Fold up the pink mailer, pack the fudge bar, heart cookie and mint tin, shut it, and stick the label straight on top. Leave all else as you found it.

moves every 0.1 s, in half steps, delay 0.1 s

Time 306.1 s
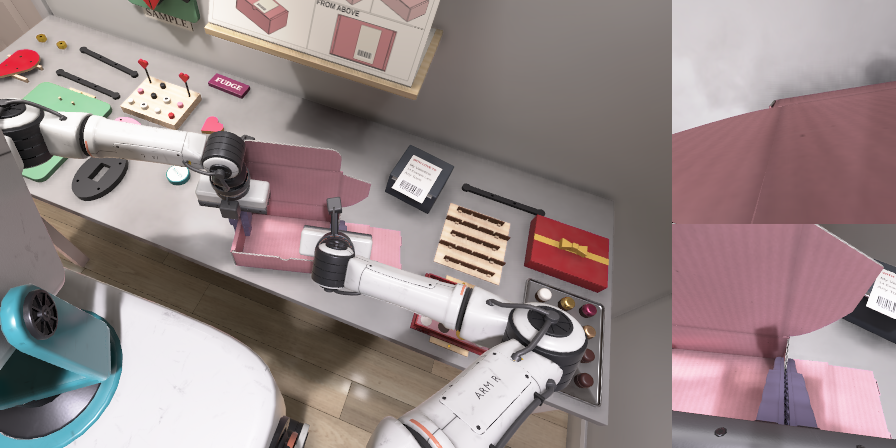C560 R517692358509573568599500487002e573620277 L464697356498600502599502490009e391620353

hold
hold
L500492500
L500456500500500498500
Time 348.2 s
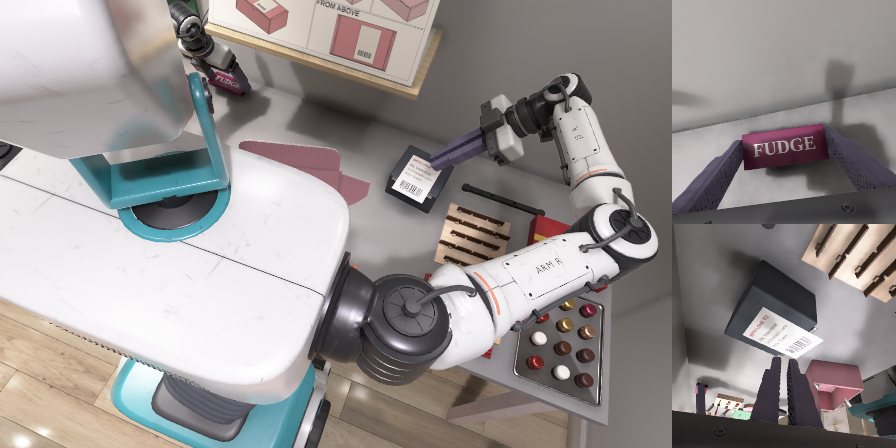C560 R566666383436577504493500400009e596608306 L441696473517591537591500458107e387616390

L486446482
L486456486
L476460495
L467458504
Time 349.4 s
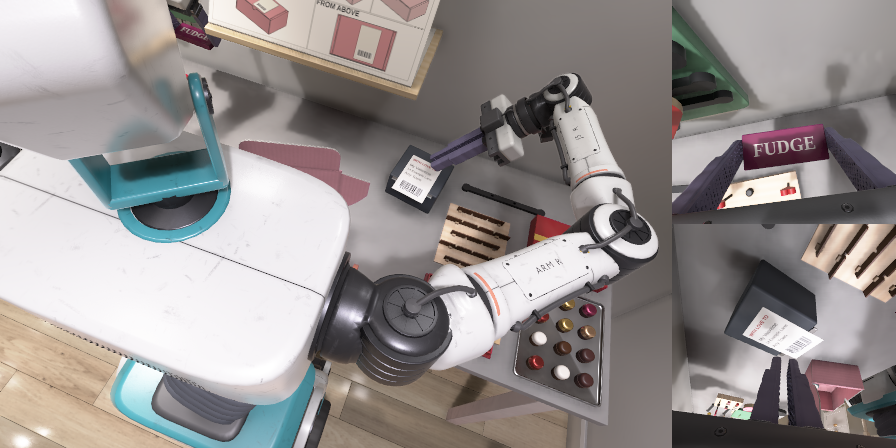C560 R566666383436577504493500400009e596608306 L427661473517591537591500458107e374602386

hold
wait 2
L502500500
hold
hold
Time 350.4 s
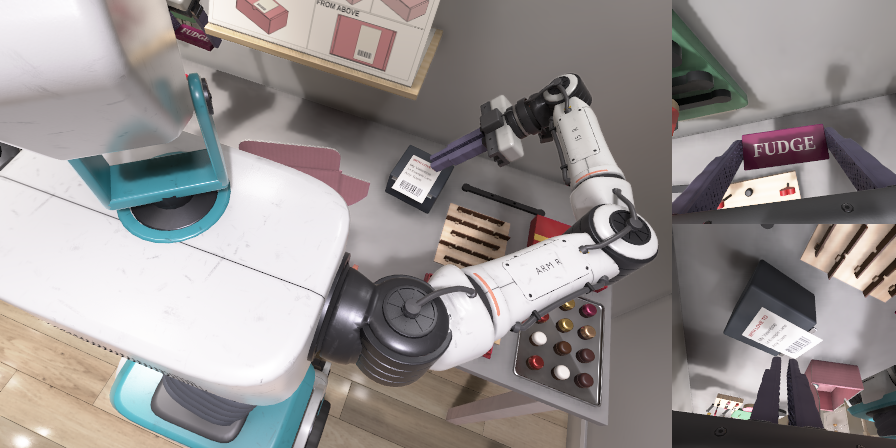C560 R566666382436577504493499400009e596608306 L427662472517592536591500458107e374602385

B456500505
B447500505
B443500505
L500500500 B445499505
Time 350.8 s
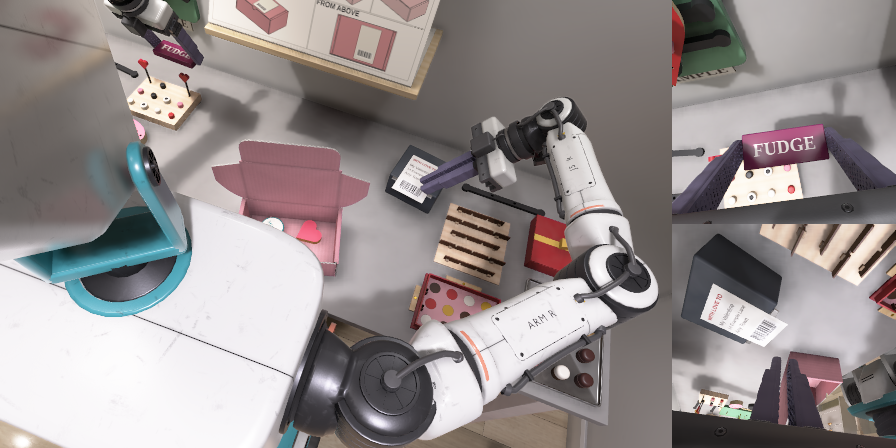C560 R558666365436577503494499400009e590608292 L418661453517591537591500459107e367602368

B452499505
B464500504
B479500502
hold
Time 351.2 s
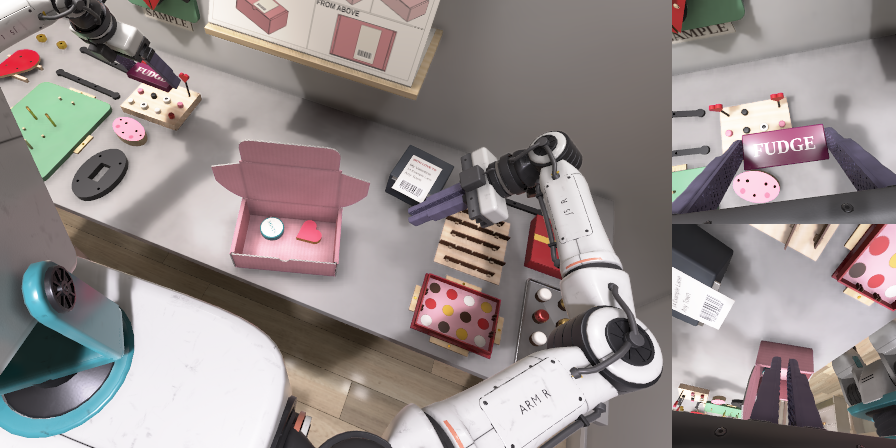C560 R550665348436577503495500400009e583608273 L409661434516591538592500461107e359602347

hold
hold
hold
hold
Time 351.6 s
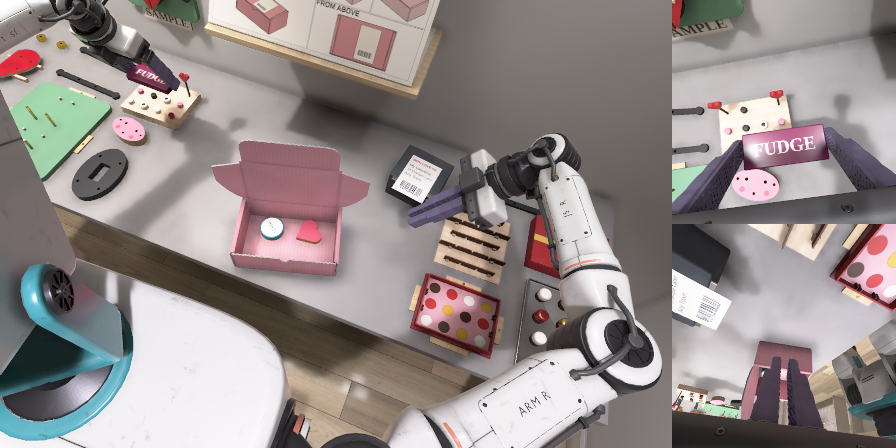C560 R550666348436577503495499400009e582608272 L409662434516592537592500461107e359602345

hold
hold
L510504455500498500500
L518508408
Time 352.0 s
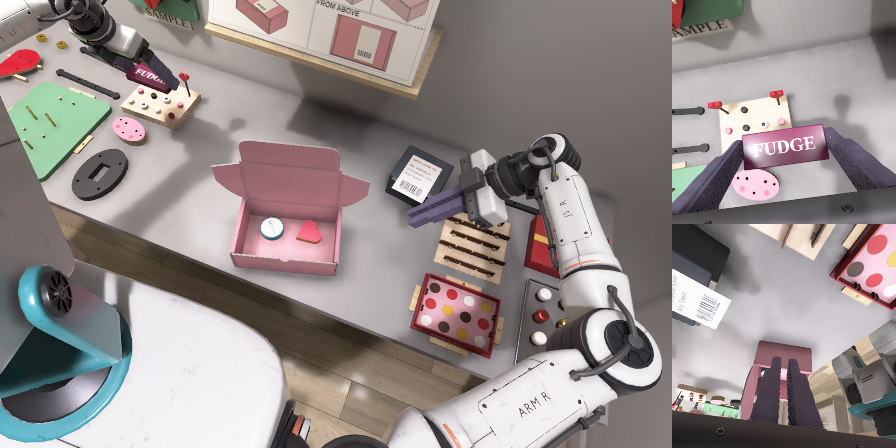C560 R550666348436577503495499400009e582608272 L410662433516591537592500461107e359602345

L521508390500496500500
L523508392498496500500
L527512393498496500500
L527512393498496500500
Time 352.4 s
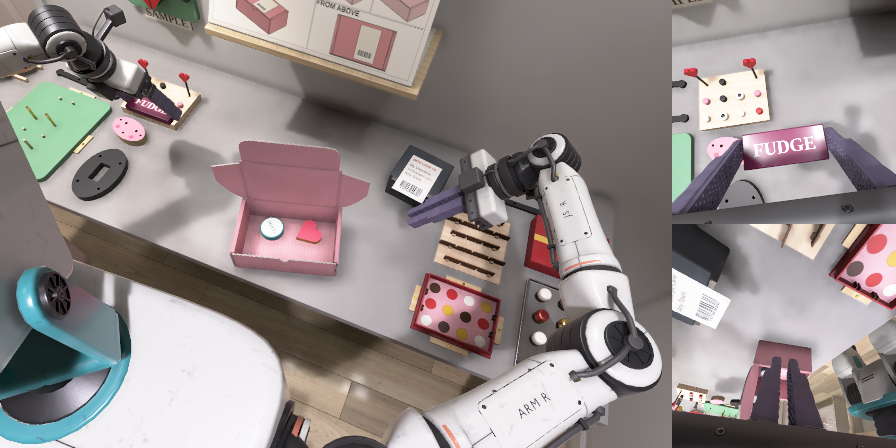C560 R550666348436577503496500400009e582608272 L415664410515591538593500464107e348602337

L529510393498494500500
L530512393498494500500
L536512396498494500500
L542512399498494500500
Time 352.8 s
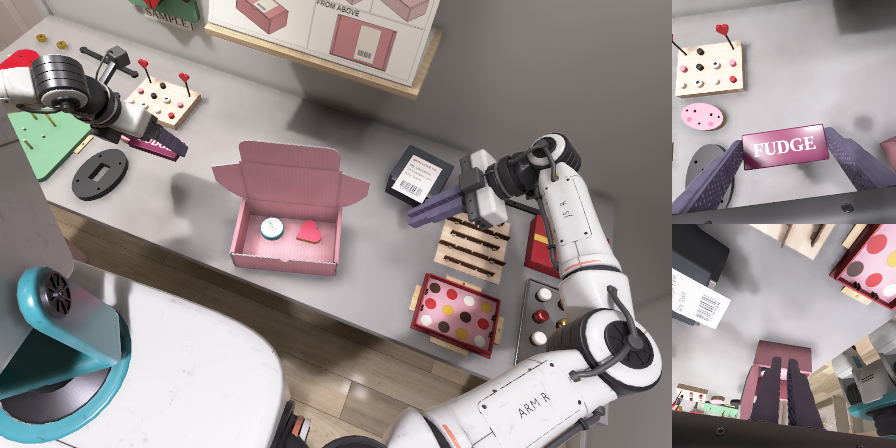C560 R550666348436577502496500400009e582608272 L421666387513591539595500468107e343603333

L552512402498492500500e532500529
L559514409498490500500
L571512421498490500500
L582514430498490500500
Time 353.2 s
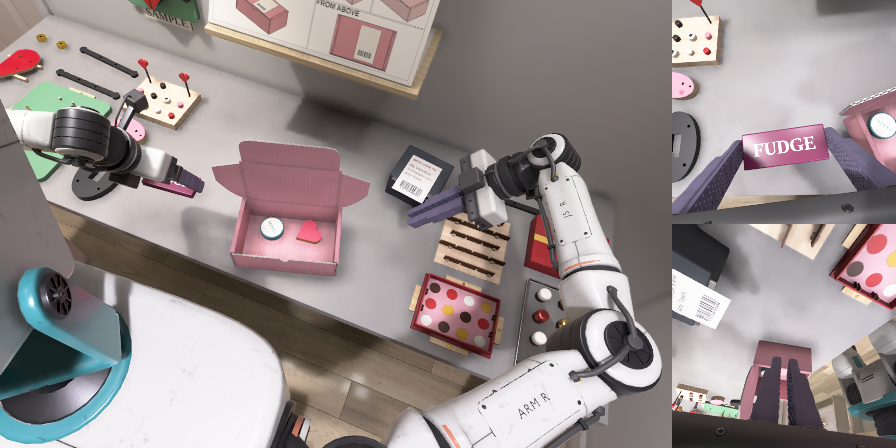C560 R550666348436577502495500400009e582608272 L433669367510591539597500474107e349604338

L590514444498488500500
L597514453498488500500
L600512459500490500500
L602510463500492498500
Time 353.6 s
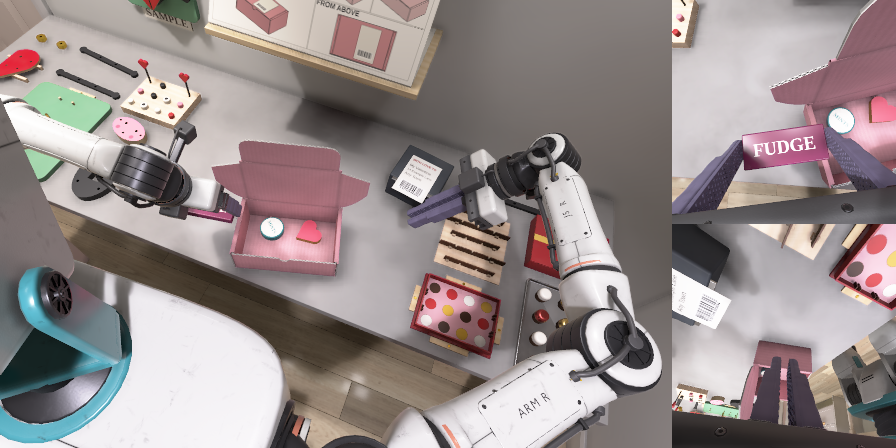C560 R550666348436577503495500400009e582608272 L453672355506592539599501483107e374608352

L603512467500492498500
L605512470500492498500
L607510472500492498500
L598510473500492498500
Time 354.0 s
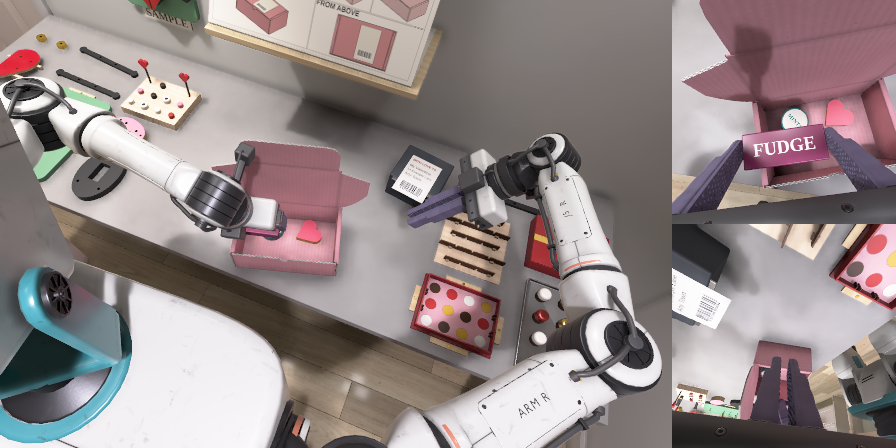C560 R550666348436577503495500400009e582608272 L476674348504592540599500490107e403611355

L561506482
L521502495
hold
L498500502500500500500
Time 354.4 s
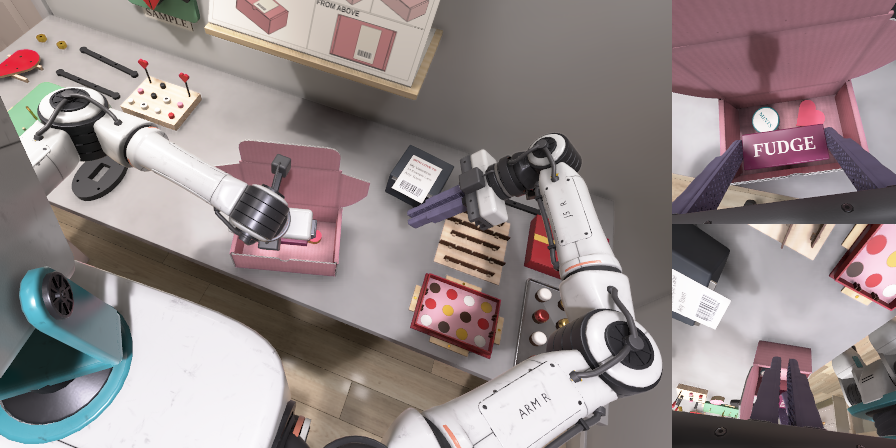C560 R550666348436577503496500400009e582608272 L487675345503591540600500493107e418612352

hold
L500504500
L502536500
L504572501502500500500
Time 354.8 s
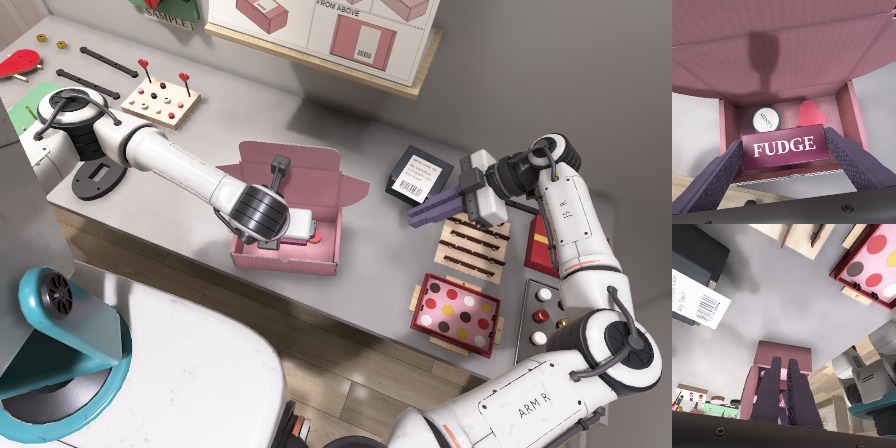C560 R550666348436577503495500400009e582608272 L487677345503591540600500493107e417613352

L504586501
L502582500
L500564500
L500542500498500500511
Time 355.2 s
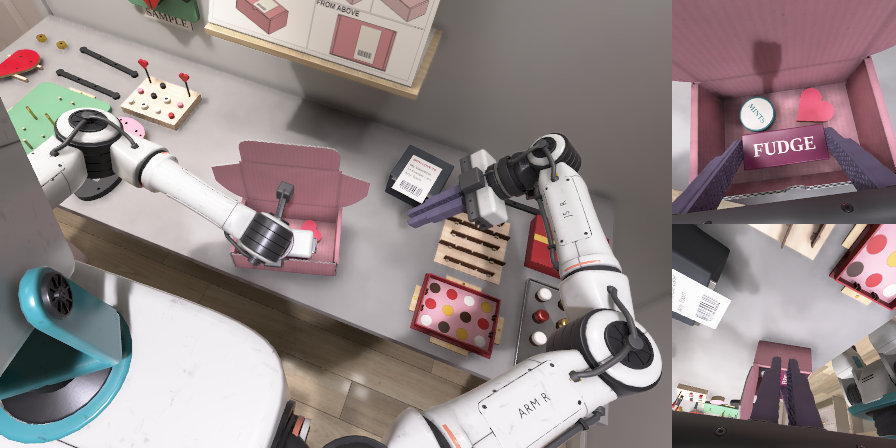C560 R550666348436577503495500400009e582608272 L487695346502591541600501493107e419620350

L500518500
L500504498
hold
hold
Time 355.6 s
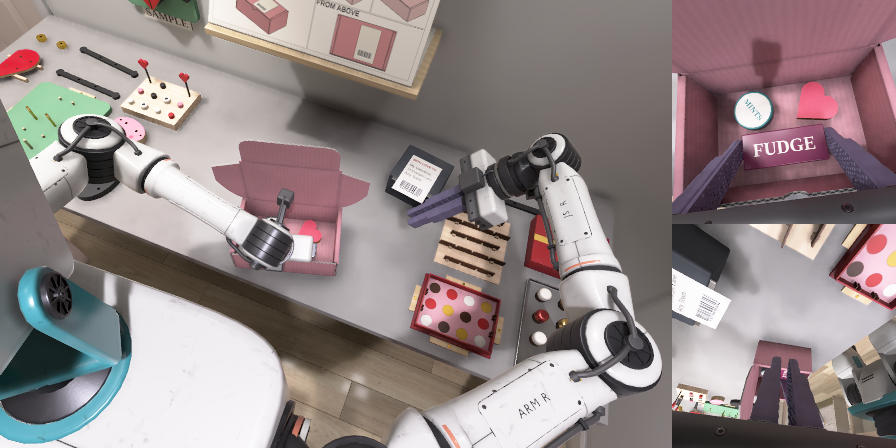C560 R550666348436577503495500400009e582608272 L487698346503591541600500493117e418623349

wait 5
L500498502
hold
L500500502
hold
hold
R484506530501502504521 L500462500
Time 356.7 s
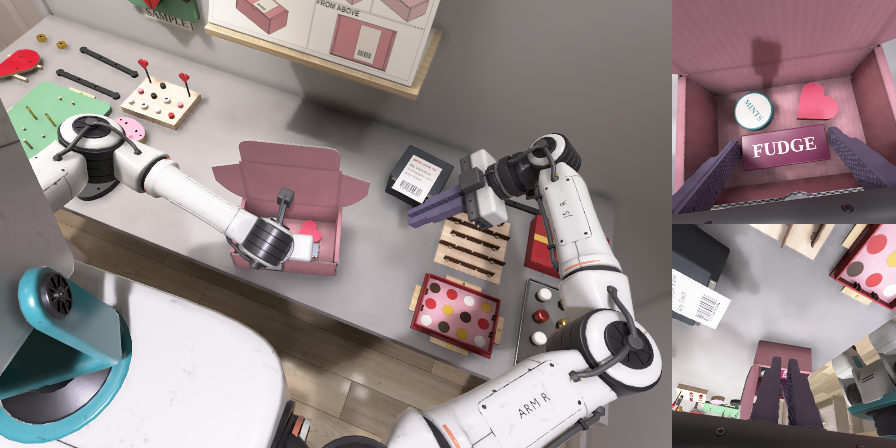C560 R550666348436577503495500400009e582608272 L487698346502591541600500493118e418623349

R465510562501502506500 L500424500
R458514575501502508500 L500412500
R458514575503502508500 L498420500e499464508
R460514573503504508500 L498438500e499478504
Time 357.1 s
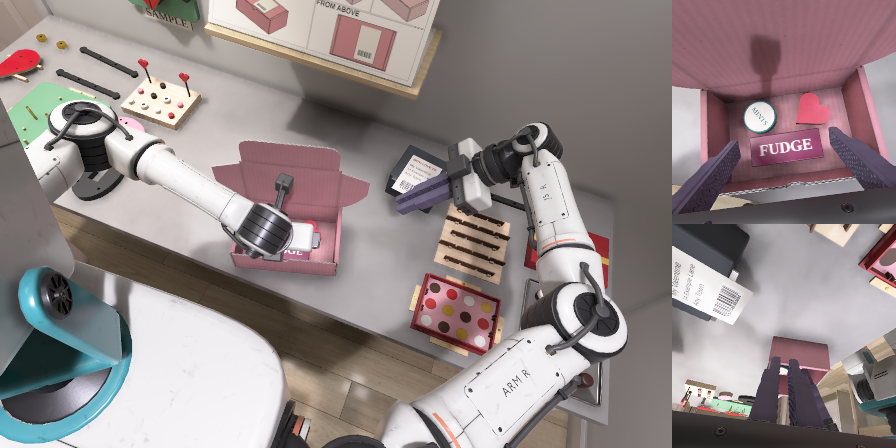C560 R544667358433574504494500400022e576610282 L487685346503591540600500493118e418616351

R462512570503504506500 L498458502500496498476e497482504
R478508543 L492474503497488494500e487494504
L487482504493480489500e477504505
L482492502492474487500e469510506
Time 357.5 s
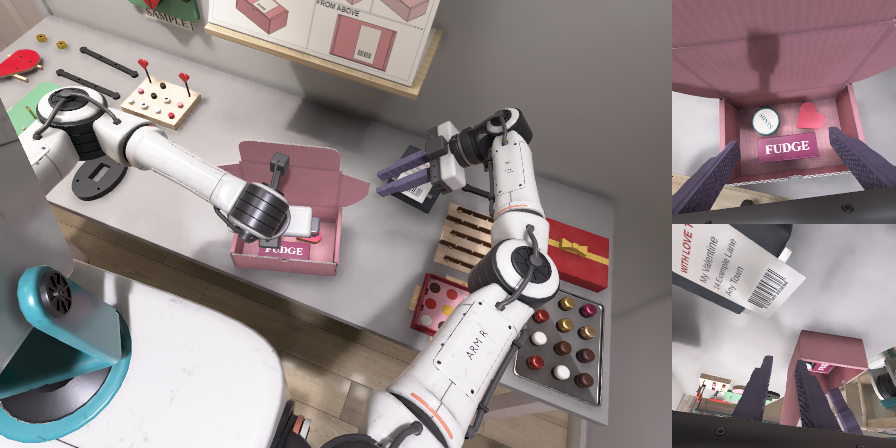C560 R536670372429571506493501400030e564613296 L486675346503592540600498497118e417613352

R502500500 L479498503490470485500
L477502503488470484500
L475502503488470484500
L476502501488468484500
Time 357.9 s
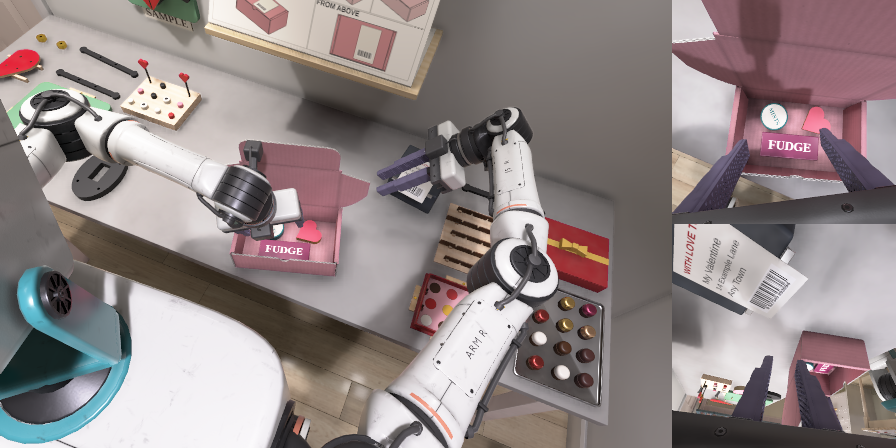C560 R537670372430571506492501400030e564613296 L482674347506594534597487518094e409615353

L476502501488468484500
L478502501488468486500
L476500501485468488500
L476500501485468488500
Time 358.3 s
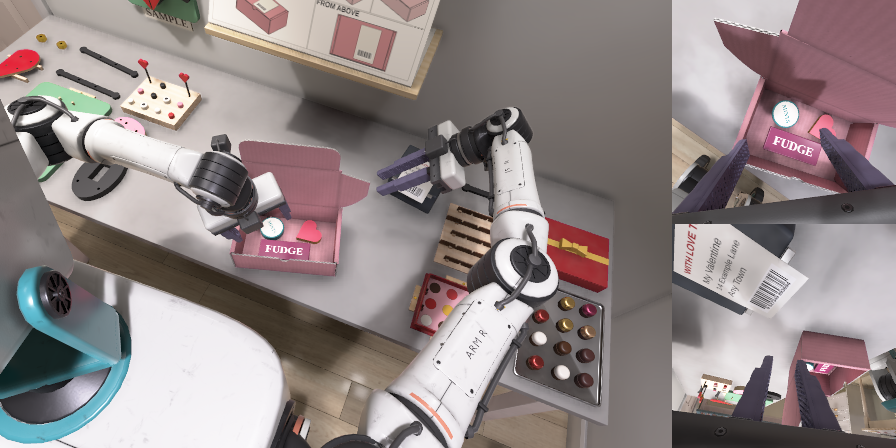C560 R537670372430571506492501400030e564613296 L477674347510596527588479543094e400619353

L478502501487466488500
L478502501485466488500
L476502501485468490500
L476502501485468490500
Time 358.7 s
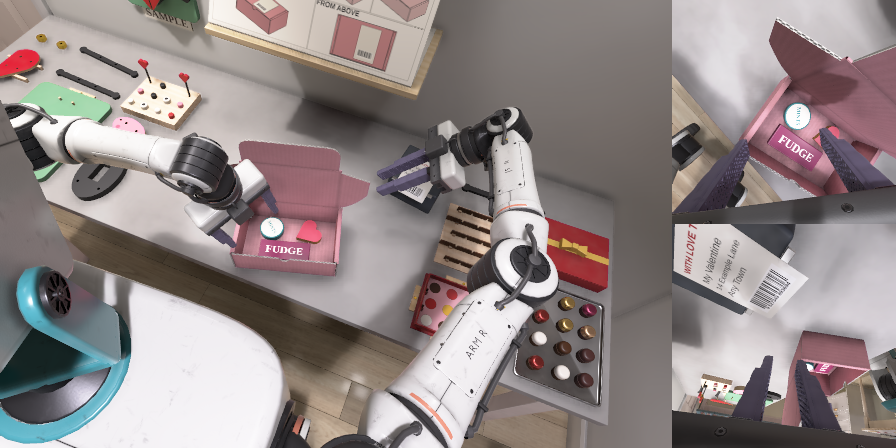C560 R537670372430571506492501400030e565613296 L472674347513597519572477566094e391622352

L478502501485468490500
L479502503485468492500
L481500504485466492500
L481502506485466494500
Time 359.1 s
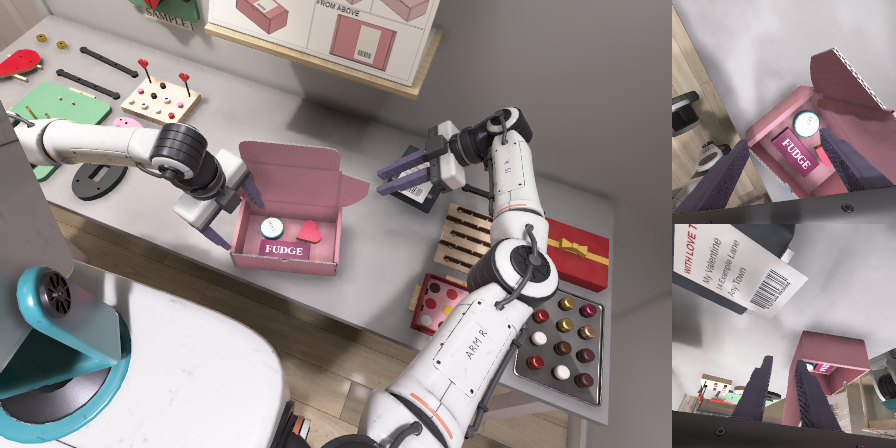C560 R537670372430571506492501400030e565613296 L467675347517598512552481583094e383624350

L481502506485468494500
L483502506483468494500
L483502508483466494500
L485502510484466496500
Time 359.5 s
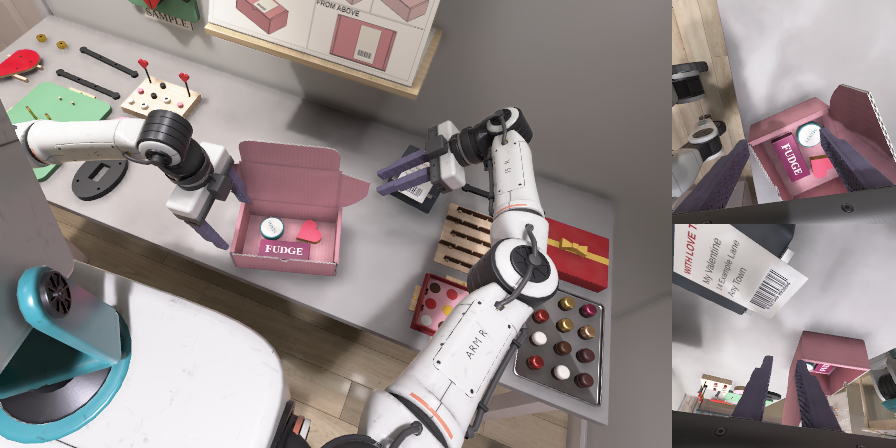C560 R537670372430571506492501400030e565613296 L463675348519598505528490595094e376626348

L487502508484470496500
L493502505490482497500
hold
hold
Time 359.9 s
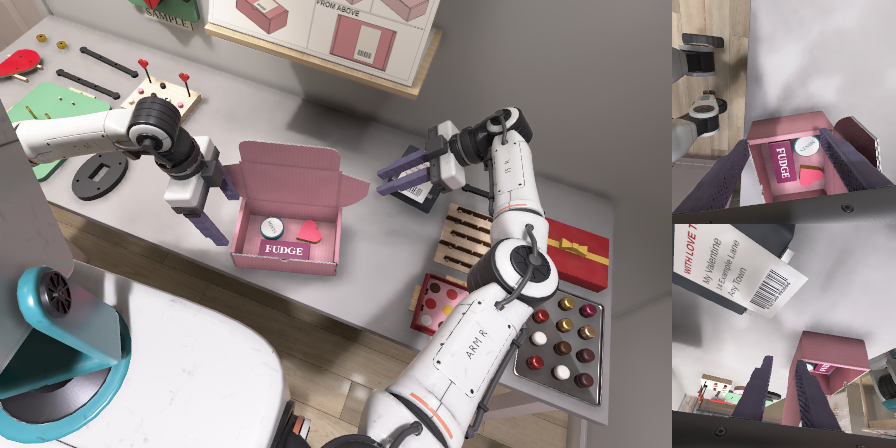C560 R537670372430571506492501400030e565613296 L460675350522597498508500600094e372627346

hold
L502524500
R496500499 L504548501
R480500501 L506550499
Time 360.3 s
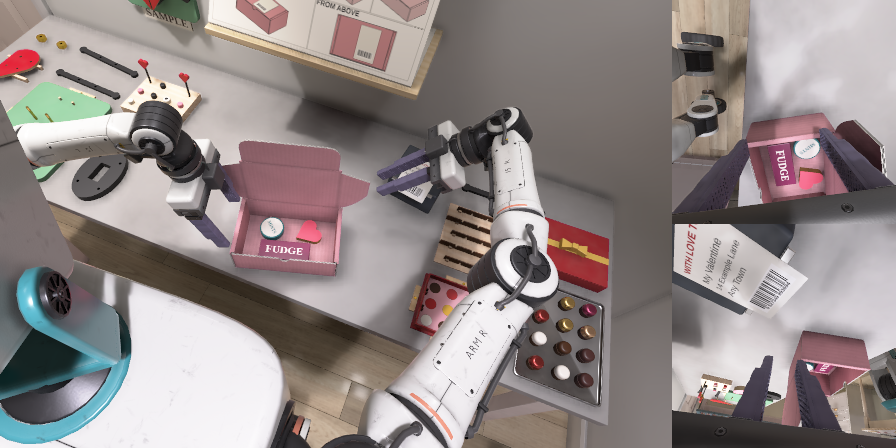C560 R537670372430571506492501400030e565613296 L460679350522598499507500600094e372628346

R466500499498500502500 L504536499
R469500492 L502518500
R480502485500500500520 L500518500
R483504478
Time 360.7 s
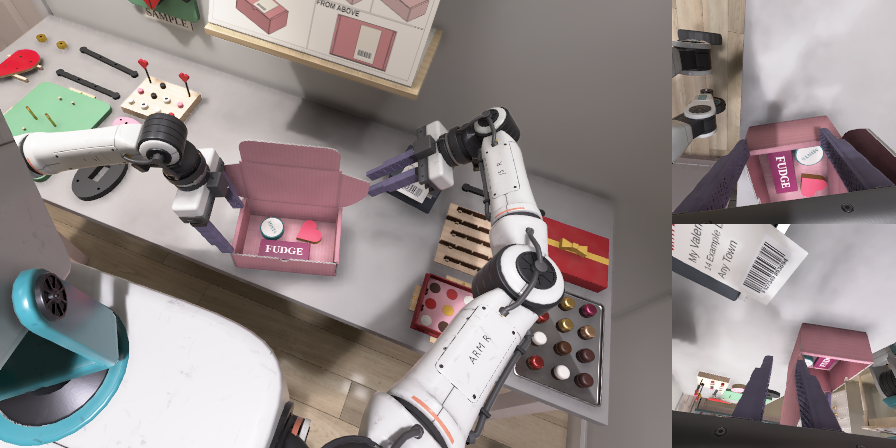C560 R531670370429571506493501400030e566613294 L461683350523597498508500600094e372631345

R474502468
R460500468
R445498472
R438500482
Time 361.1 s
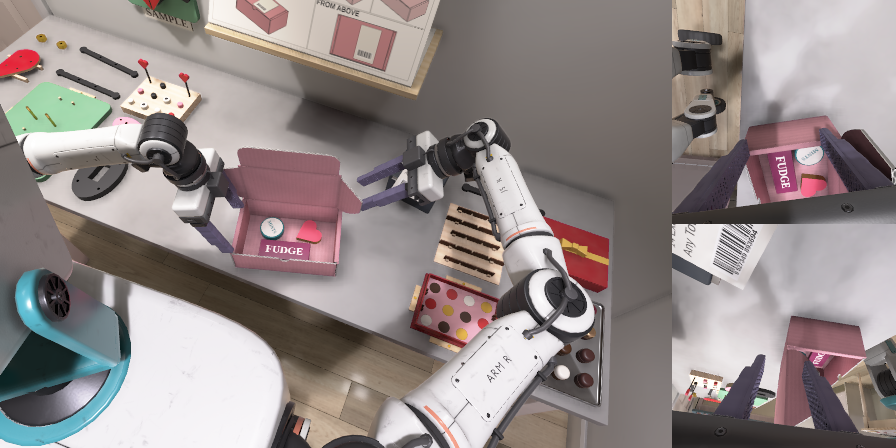C560 R524670364430571506492501400050e573613286 L461683350523597498508500600094e372631345

R437502491
R440502508
R447500521498500502460
R467500518500502502460
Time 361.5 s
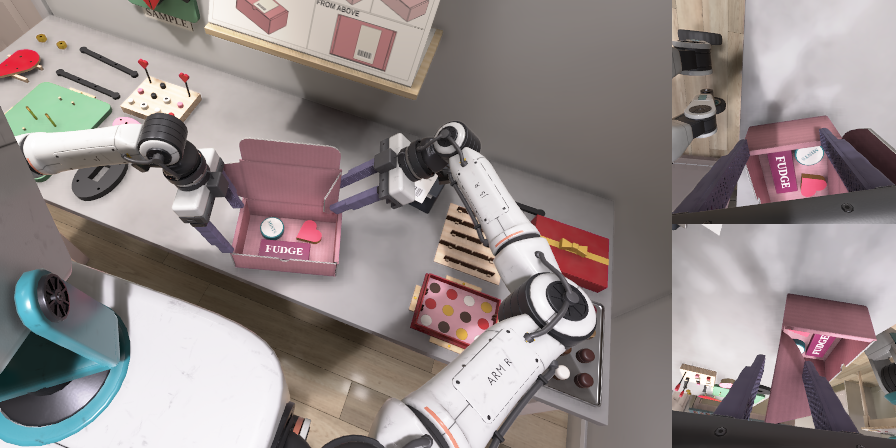C560 R511670363430571505493501400050e573614285 L461683350523597498508500600094e372631345

R487500508500502500460
R500502502500500500500
R501502504500500500467
hold
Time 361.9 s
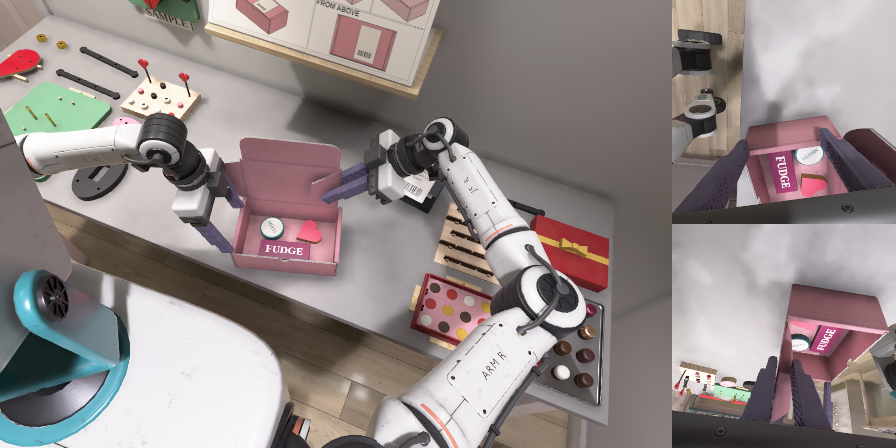C560 R508670364429571506493501400011e572614288 L461683350523597498508500600094e372631345

R502502502
R502502502500500500497
hold
hold
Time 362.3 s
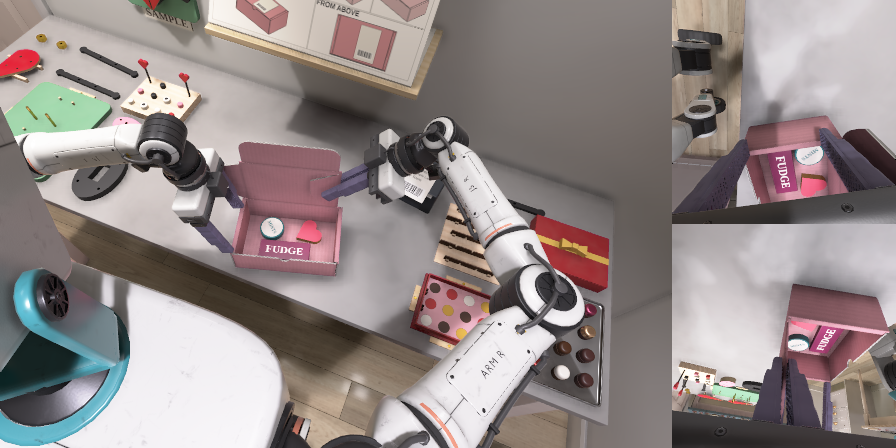C560 R508670364429571505493500400007e571614288 L461683350523597498508500600094e372631345

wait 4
L496512501500498500460
L479484505500498488460
R502502502500502500518 L462456511499500476460
L457446522498500467500
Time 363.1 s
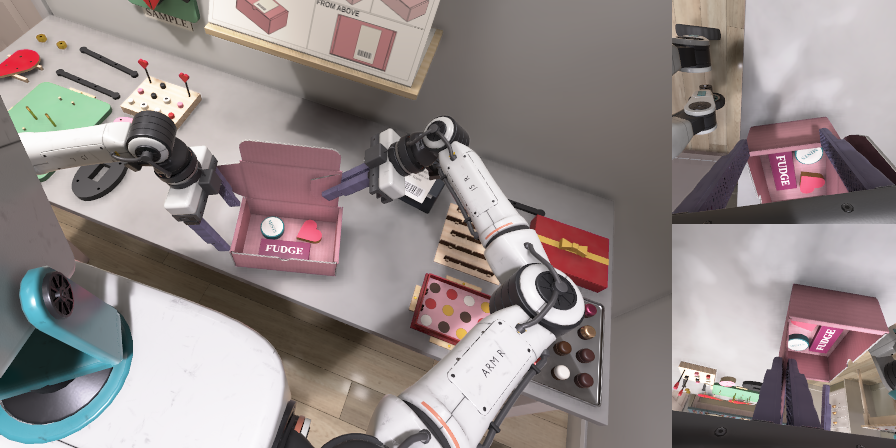C560 R508670365429570505493500400006e571614288 L458681351530596498507500600094e368630343

R506498499 L460458531497500465460
R529472498e512478489 L465474538497500463461
R553446495 L466482544497500463500
R553448495 L468482554497500465500
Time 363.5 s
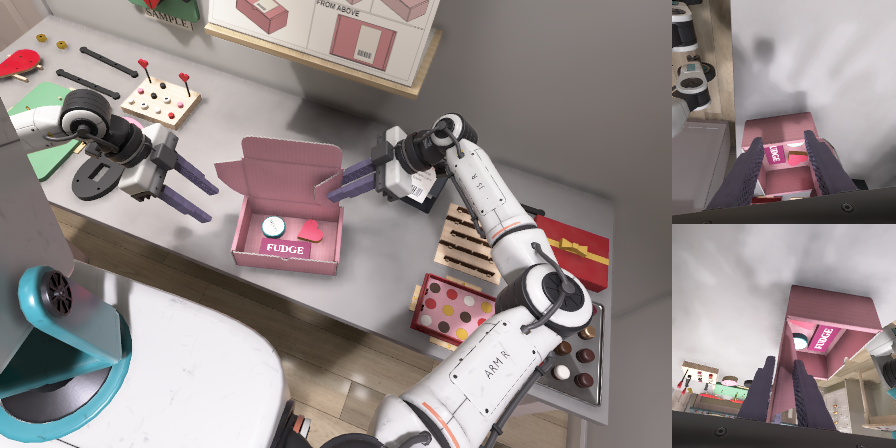C560 R513666364429571505492500400025e572613287 L450673358554584496507500600054e347625332

R539468495500500498526 L475484569498500467500
R531488492499500494500 L491490586499500478500
R528504486498500488500 L502494591500500488500
R527526477499500480500 L508496558
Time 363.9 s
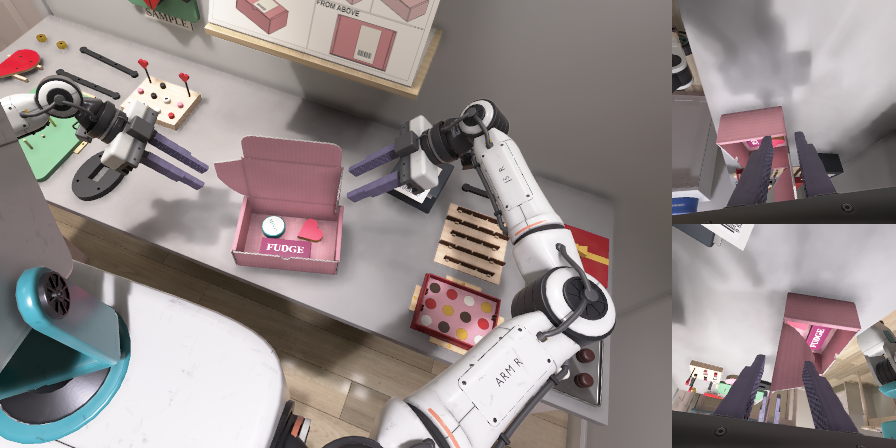C560 R521660363432573506492500400050e575608284 L445669374570572495507500600030e341624326

R526542473498500473540 L504502519
R516546468498500469540
R505546464496500467523
R491544460497500465500
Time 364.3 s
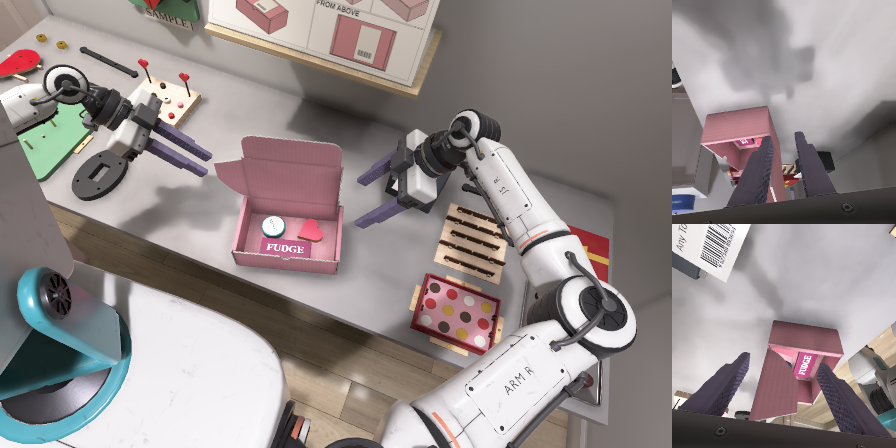C560 R526668356448585505492501400090e578606281 L446669379570571495507499600030e345626329

R477536459497500465500
R467532457497500465500
R467528461496500469500
R479518475498500482500e492484517
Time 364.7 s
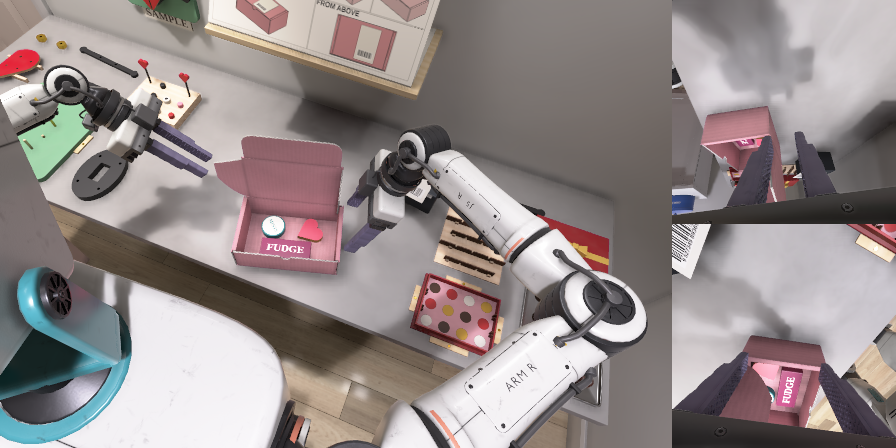C560 R520676347472596503492500400095e578602281 L446669379570571495507499600030e345626329

R493506491499500494500
hold
R500500500 L502500500
hold
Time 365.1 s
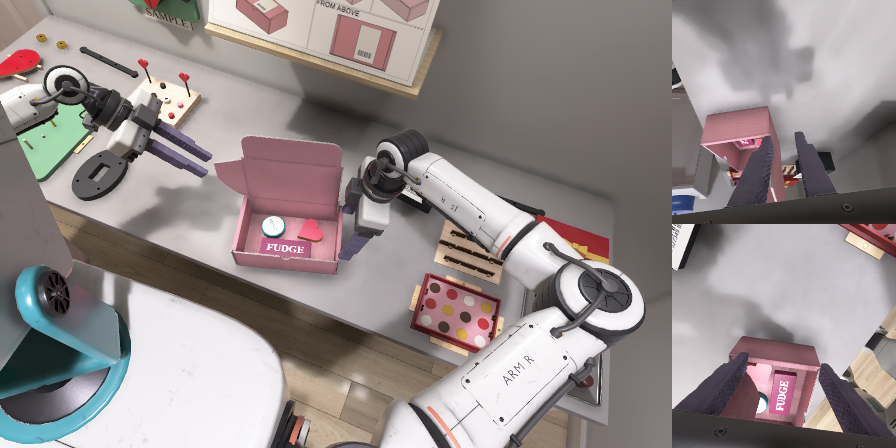C560 R519678345477597502492500400095e576600283 L446670379570571495507499600030e345626329

hold
hold
R498516502
R497532504 L502500500
R497540504 L522502503496500499500
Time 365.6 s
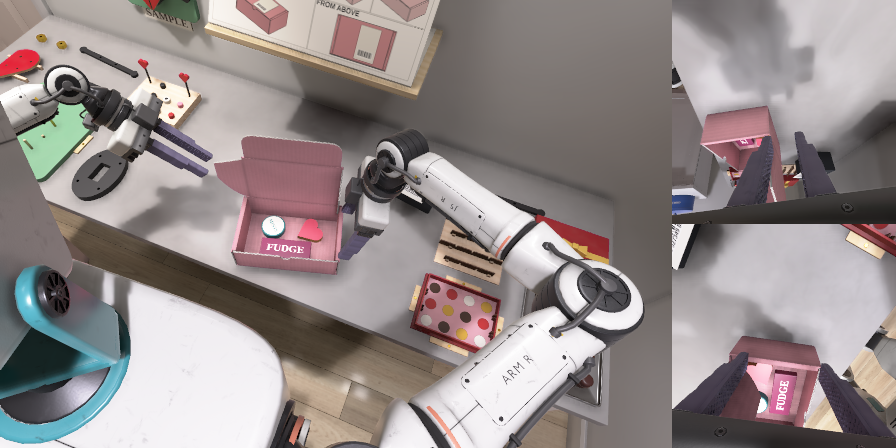C560 R519679345477597502492500400095e576601283 L446669379570571495507499600030e345626329

R499534504 L540502505494502501500
R499522504 L535502497
L520502487498500500520
L516502474
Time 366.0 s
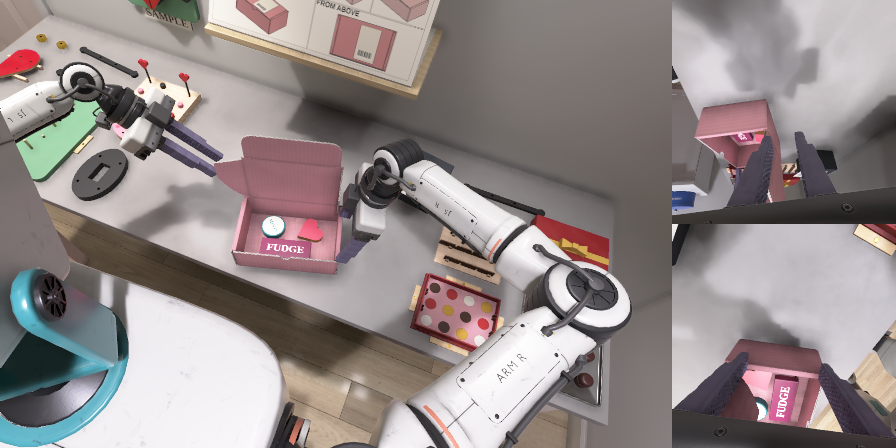C560 R518683346476597502492500400094e576603284 L452669378570571493508502600030e350628333

L521502466498500500500
L537502465
L551500464
L558498472
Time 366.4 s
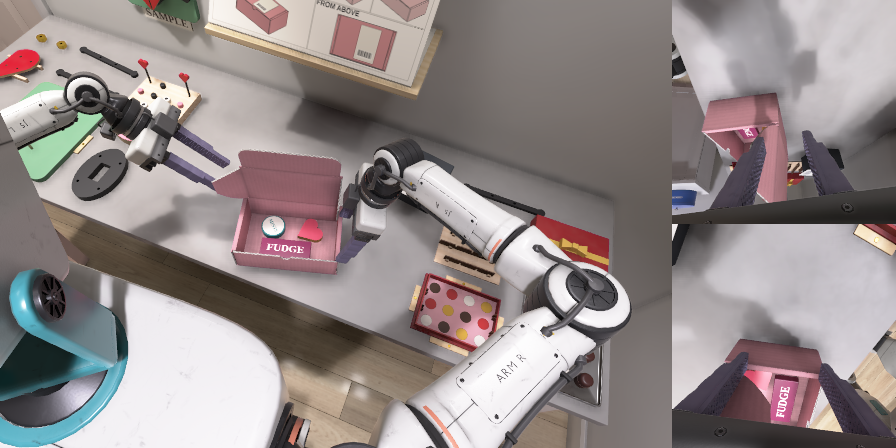C560 R518683346476597502492500400094e576603284 L457670372570571493508503600050e350629332

L563500480
L563500498
L557500512
L537502513
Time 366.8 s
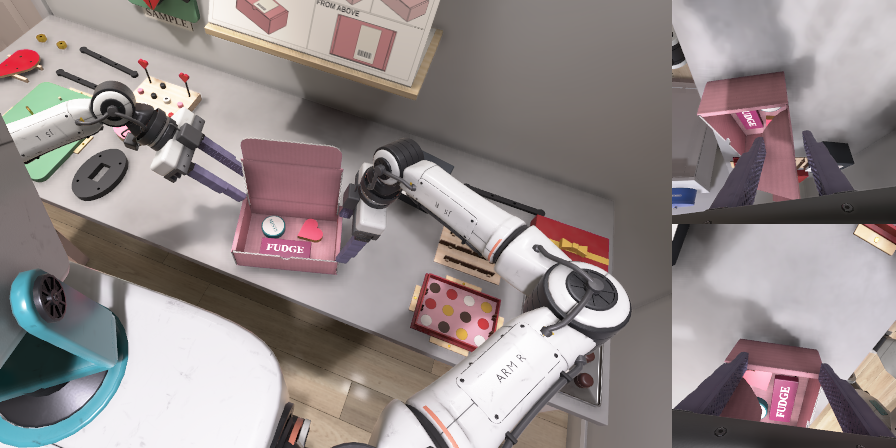C560 R518683346476597502492500400094e576603284 L469669367570571492508503600050e357632336

hold
hold
L501502504500500500460
L503502504500500500460
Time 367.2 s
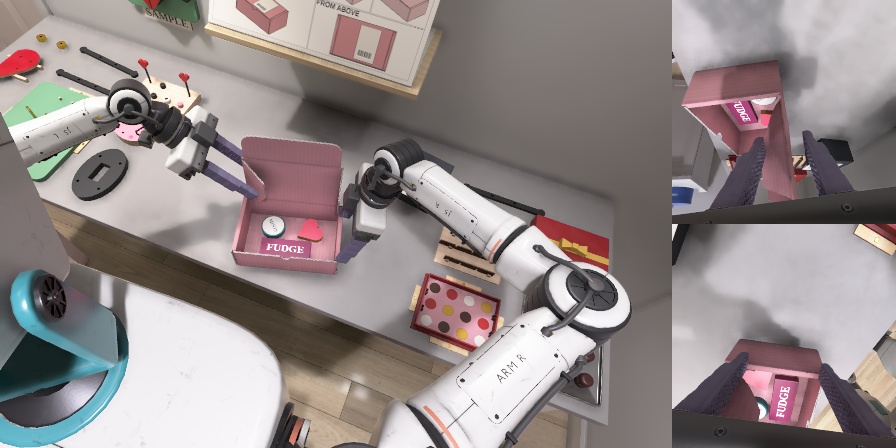C560 R518683346476597502492500400094e576603284 L474669368570571492508503600050e361633338

L503502504500498500460
hold
L501502504500500500471
hold
